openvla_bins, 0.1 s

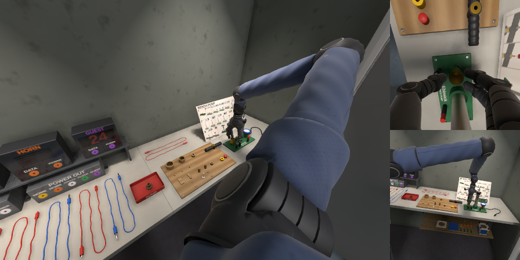R 293 60 1055, 0 83 56, -46 -50 73, 36, tips 0 -30 177, 15 29 179, -15 29 178. Base. Head -57 33. Camera 701, 0 -83 -55

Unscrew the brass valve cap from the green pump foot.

128 129 128 128 159 149 61 128 128 128 128 128 128 128 128 128 128 128 128 128 128
